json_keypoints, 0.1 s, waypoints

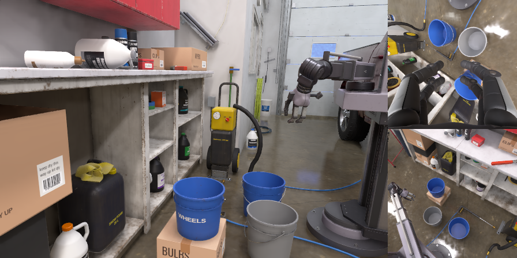R 383 537 807, 24 -46 -86, -39 76 -52, 31, tips 18 -23 146, 18 24 147, -18 24 147, -18 -24 146. Camera 344 1792 1004, 37 -90 -22, -92 -39 2
{"arm": {"points": [355.0, 591.7, 909.8, 393.4, 517.2, 820.2, 373.3, 556.2, 793.8], "thumb": [18.4, -23.5, 146.4], "index": [18.4, 23.7, 146.8], "middle": [-18.4, 23.7, 146.8], "ring": [-18.4, -23.9, 146.4]}}

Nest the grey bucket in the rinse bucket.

{"arm": {"points": [354.5, 593.3, 870.7, 393.3, 517.3, 782.5, 373.3, 555.9, 755.3], "thumb": [18.4, -23.7, 146.4], "index": [18.4, 24.2, 146.0], "middle": [-18.4, 24.2, 146.0], "ring": [-18.4, -24.1, 146.0]}}
